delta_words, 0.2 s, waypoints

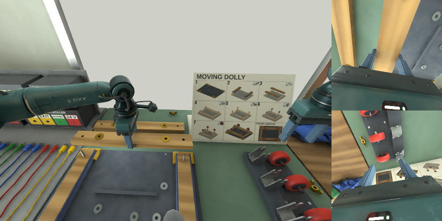R 398 313 285, 0 100 0, -100 0 6, 67. L -125 391 350, 0 100 0, -5 0 -100, 55. Base. Camera 479, 0 60 80, 100 0 0

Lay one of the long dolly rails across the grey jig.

R right 0 tipaway 0 L right 2 down 6 near 40 tipaway 0 close 10 B500500500
